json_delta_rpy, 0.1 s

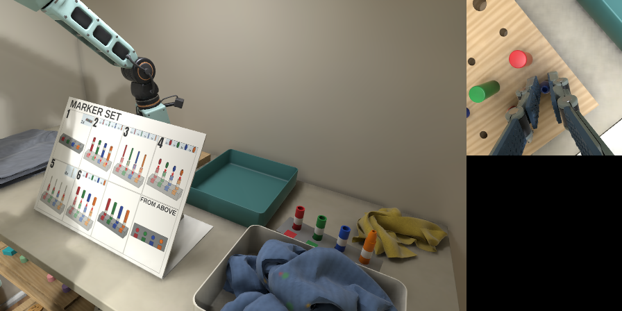R 633 73 65, 22 -11 -97, -48 -88 0, 14. Base. Camera -10 -490 494, 80 41 -44, 49 -87 6

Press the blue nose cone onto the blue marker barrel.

{"arm": {"position": {"x": -0.3, "y": -3.0, "z": 16.6}, "grip": 0.06}}
